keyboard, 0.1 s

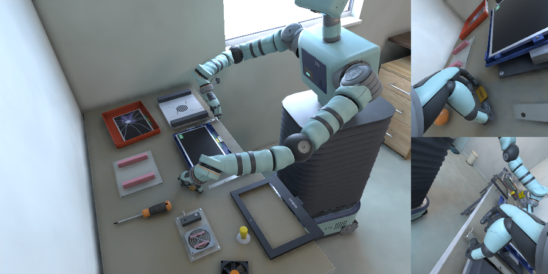R -16 771 1079, 2 100 -5, 38 -5 -92, 23, tips 14 15 90, 14 64 92, 5 36 62. L -120 800 676, -2 100 2, 85 3 -52, 24, tips 13 -14 90, 14 -65 91, 5 -36 62. Base. Camera 797, -5 64 77, 100 8 0

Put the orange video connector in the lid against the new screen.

R> x1 L> x6 thumb 0 -3 0 index 0 3 0
